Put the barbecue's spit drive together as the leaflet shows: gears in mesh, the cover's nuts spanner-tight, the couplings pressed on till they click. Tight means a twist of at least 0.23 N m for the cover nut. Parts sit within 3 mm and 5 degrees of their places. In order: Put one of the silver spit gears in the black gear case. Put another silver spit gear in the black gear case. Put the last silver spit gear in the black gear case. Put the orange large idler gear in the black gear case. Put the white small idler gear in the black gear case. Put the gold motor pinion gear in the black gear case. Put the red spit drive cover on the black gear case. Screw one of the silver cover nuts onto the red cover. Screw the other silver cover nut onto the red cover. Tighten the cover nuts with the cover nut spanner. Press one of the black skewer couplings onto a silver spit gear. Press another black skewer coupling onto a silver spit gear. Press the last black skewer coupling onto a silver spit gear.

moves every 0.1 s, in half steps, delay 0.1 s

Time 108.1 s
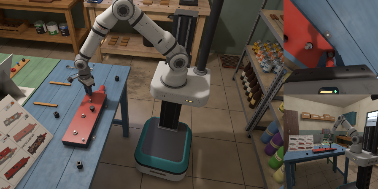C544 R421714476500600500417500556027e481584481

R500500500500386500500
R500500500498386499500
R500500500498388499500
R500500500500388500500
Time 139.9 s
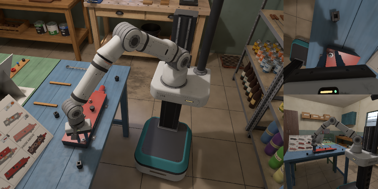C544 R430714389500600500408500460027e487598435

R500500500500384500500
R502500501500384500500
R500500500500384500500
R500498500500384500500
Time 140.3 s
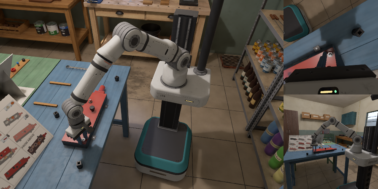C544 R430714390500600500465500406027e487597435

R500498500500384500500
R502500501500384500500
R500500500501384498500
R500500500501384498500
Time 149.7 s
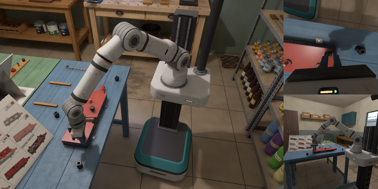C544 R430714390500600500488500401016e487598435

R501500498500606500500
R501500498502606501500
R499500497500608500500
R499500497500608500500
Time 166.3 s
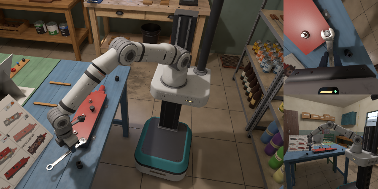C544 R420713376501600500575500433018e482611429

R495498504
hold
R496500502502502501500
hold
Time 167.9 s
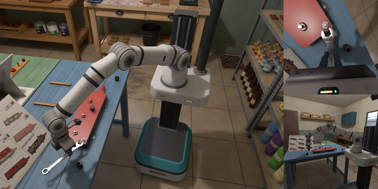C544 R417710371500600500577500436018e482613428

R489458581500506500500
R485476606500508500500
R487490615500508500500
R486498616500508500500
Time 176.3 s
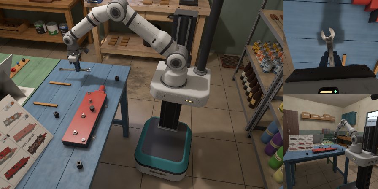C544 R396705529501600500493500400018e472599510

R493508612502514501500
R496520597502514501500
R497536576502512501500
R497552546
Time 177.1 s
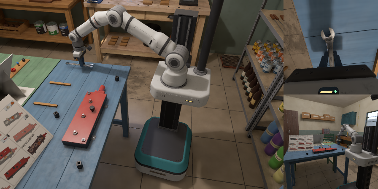C544 R394719555501600500481500402018e468614523

R500510500
hold
hold
hold
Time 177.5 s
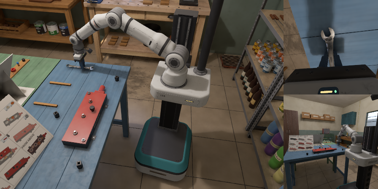C544 R394722555500600500481500402018e467615523

R498500499
R498504499
R498506499
R498506499
R497506498
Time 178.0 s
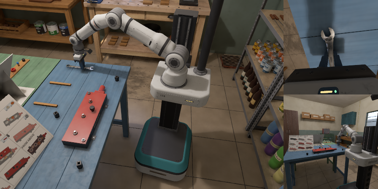C544 R394723555500600500481500402018e467616523

R498508496
R498508496498500499500
R498506499
R498504499
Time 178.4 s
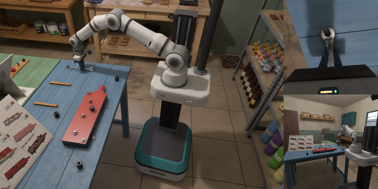C544 R393724554501600500481500402018e466617523

R500500500
hold
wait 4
R500500500500500500514
hold
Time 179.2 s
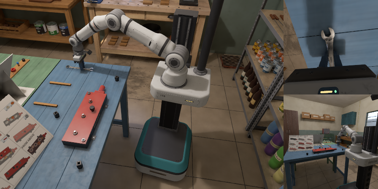C544 R393724554501600499481500402018e466617523

hold
hold
hold
R503482499
R506460499501500498511
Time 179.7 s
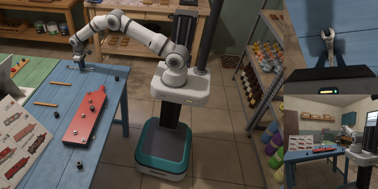C544 R393724554501600499481500402032e467617523

R526444488499504497500
R553444472499510494500
R580454460497516493500
R597468452496518491500
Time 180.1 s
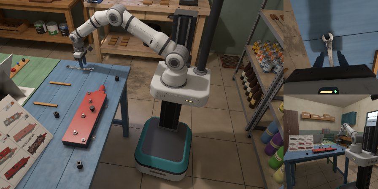C544 R400714551503600499477500403043e473603520

R605480450496520488500
R606482449496520488500
R606482449495518490500
R606482449495518490500
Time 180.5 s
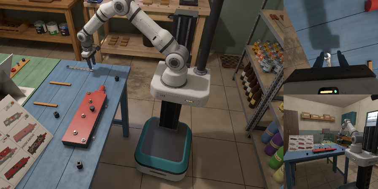C544 R421710541509600496464499407043e482589516

R605482450496520488500
R606482449496520488500
R603482449496518488500
R599484452495518490500
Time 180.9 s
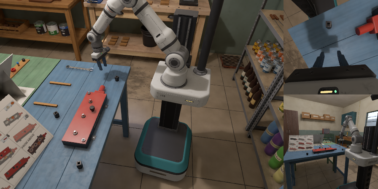C544 R442706531515599491452500412043e492578512

R577498461496514491500
R550516477499510494500
R524520489
R508512495498502499500
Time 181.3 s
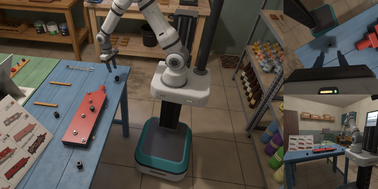C544 R455707524519598488445501417043e496575510

R501502498
hold
hold
R511514493
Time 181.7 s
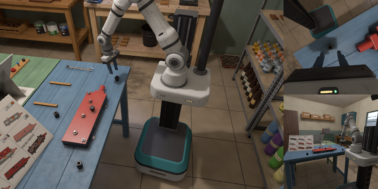C544 R456708524519597488444500417043e496575510

R523530486
R527544484
R520544487
R513542491
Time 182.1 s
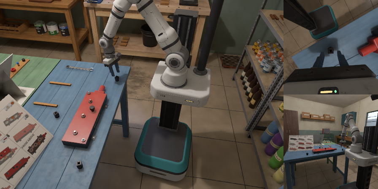C544 R460714521519597488444500417043e493577511

R508534495
R504522498
hold
hold
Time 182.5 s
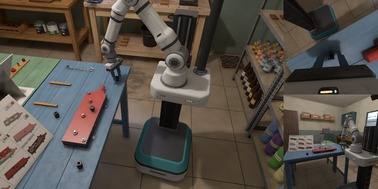C544 R461720520519597488444500417043e490580512

R500500500500500500466
hold
hold
R500498500
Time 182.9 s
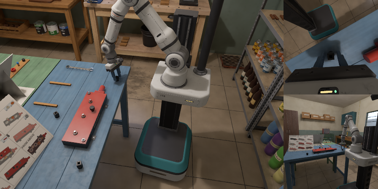C544 R461720520519597488444500417031e490580512

hold
hold
hold
hold
R500476500
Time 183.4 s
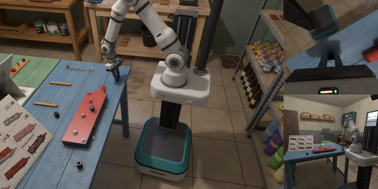C544 R461720520519597488444500417021e490580512

R500450500
R500424500
R499414497
R491410487500504500500
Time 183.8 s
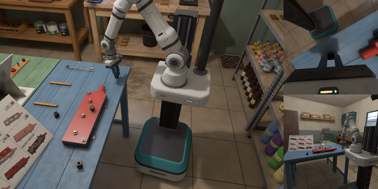C544 R461709521518598488444500417021e499572508

R483416470500510500500
R466444441501518498500
R451472417499526497500
R442494402498532499500
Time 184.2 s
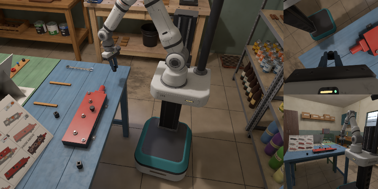C544 R457695513518598487437501422021e504568501

R440498400499534502500
R441500399499534502500
R439500398499534502500
R439502398497534501500
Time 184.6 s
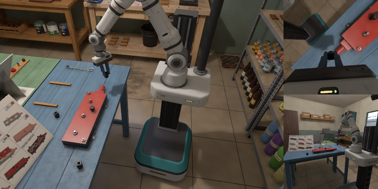C544 R445694492514598483421501438021e499570493

R438502399499532502500
R438502399499532502500
R440504400500532500500
R447516415500530500500
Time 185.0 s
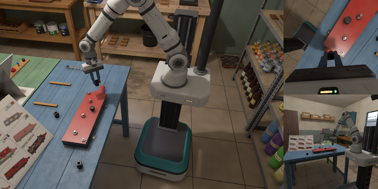C544 R433694472510598480410501457021e493573484

R459530434499524502500
R475544461499514502500
R489544484499506502500
R498530496
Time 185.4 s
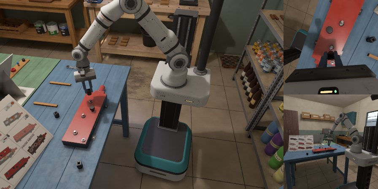C544 R426701460507598479405501470021e487578480

hold
hold
hold
hold
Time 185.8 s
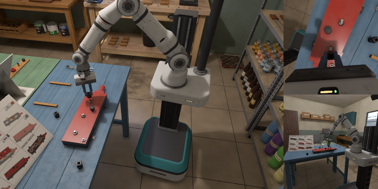C544 R426703460507597479404500471021e486579480

R501500498
R503502495
R504502490
R505502489
R505500489
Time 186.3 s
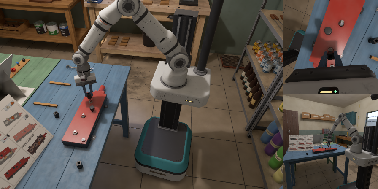C544 R426704459507598479404500471021e486579479

R504500490
R502502489
R502504489
R503506492
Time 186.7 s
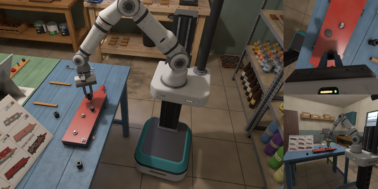C544 R427704457507598479404500471021e486579478

R502508497
R500510500
R500512500
R500512500
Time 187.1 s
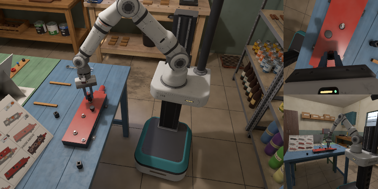C544 R427706456507597479404500471021e485580478

R500514500
R500518500
R500518500
R500520500
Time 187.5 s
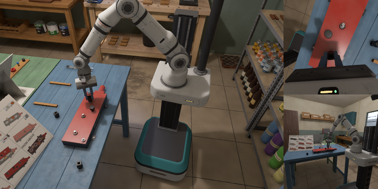C544 R427707456506597479404500471021e485580477

R500524500
R500528500
R498500499
hold
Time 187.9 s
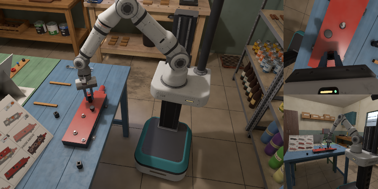C544 R427708456506597478404500471021e484581477

hold
hold
hold
hold
R500502500500500500514
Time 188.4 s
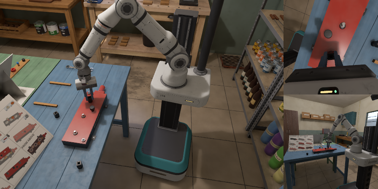C544 R427708456507597479404500471021e484581477

hold
hold
hold
R502498501
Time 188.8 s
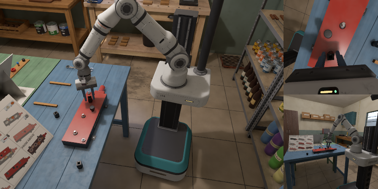C544 R427708456507597479404500471035e484581477

R499484502
R496462500497504501509
R483452494494512501500
R466458486489522502500
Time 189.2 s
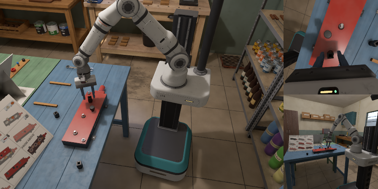C544 R426702456506597477403499474044e487578478

R452476482483530504500
R446492480482534503500
R448502481482536503500
R446506480482536505500
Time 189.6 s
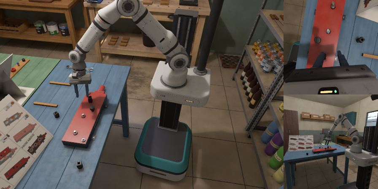C544 R416699452497594466400496496044e485580480

R448506481482534505500
R448506481482534505500
R446506480482534505500
R446506480482536505500
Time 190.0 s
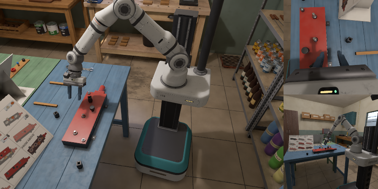C544 R406701448485589457402494521044e481584480

R445504482482536505500
R447504483483534504500
R447506483483534504500
R447504483482534505500
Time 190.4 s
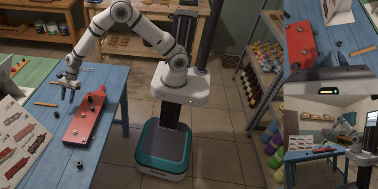C544 R395702444472583452410495544044e477588479

R449506484482534505500
R448506486482534505500
R458514488486528503500
R472524492491518504500
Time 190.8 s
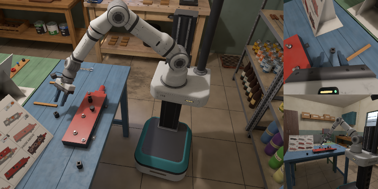C544 R385703441459576450423499563044e474592478

R486524496494510501500
hold
R498502499
hold
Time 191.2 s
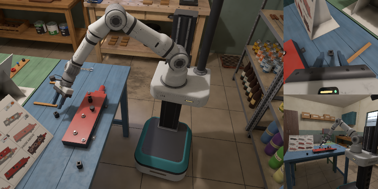C544 R383707441456575450426501567044e472595478

hold
R490516489
R481532481502498501500
R479544477
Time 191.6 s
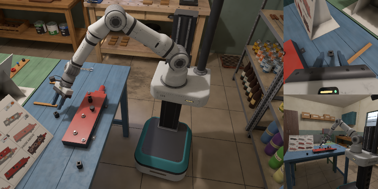C544 R381710439456575451425500566044e470598476

R481542481500498500500
R489538488
R491534492
R496522495
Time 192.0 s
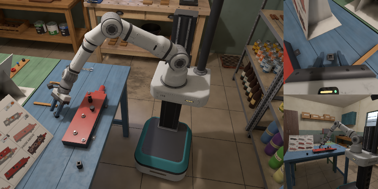C544 R378718436457575450425500566044e466605474

hold
hold
R500500500500500500465
R500500500
hold
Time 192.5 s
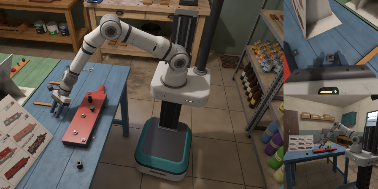C544 R378719435457575450425500566044e465606474

hold
hold
hold
hold
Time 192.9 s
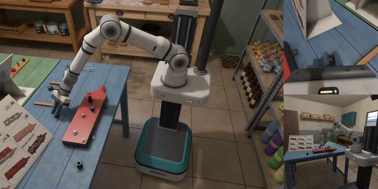C544 R378719435457575450425500566021e465605474

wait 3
R500476500
R500450500
R500422500
R503410499
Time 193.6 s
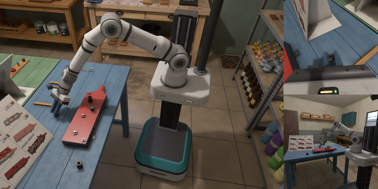C544 R378712436457575450425500566021e468600475

R514408500
R534416498500498500500
R569444496500496500500
R597472493500496500500
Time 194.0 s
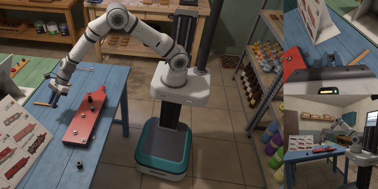C544 R383695435456575450424500565021e478587476

R614494492500496500500
R617498491500494500500
R619502492
R616504493501496498500
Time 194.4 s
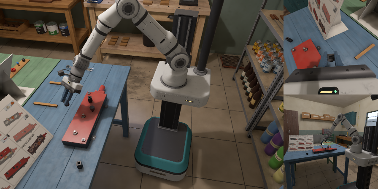C544 R405693434458575449422499563021e490577475

R601516493501496498500
R579530495500496500500
R546544498
R520546498
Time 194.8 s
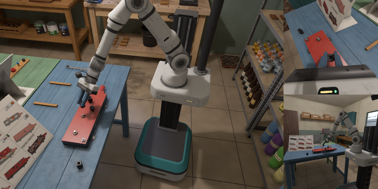C544 R423697433459575448421499561021e494574474

R506530499
R500512500
hold
hold
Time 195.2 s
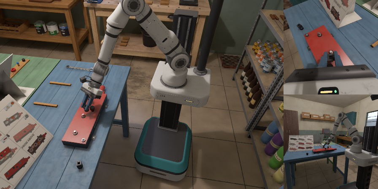C544 R425702433459575448421499561021e491576473

hold
R499500497
R496500495
R494502491
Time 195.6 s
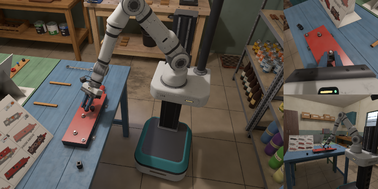C544 R425702432459575448421499561021e491576473

R494502491
R494500491
R493500493
R494500491
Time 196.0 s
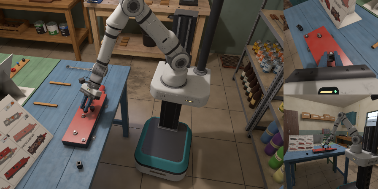C544 R423702431459575448421500561021e490577472

R494500491
R494500491
R494500491
R494502491
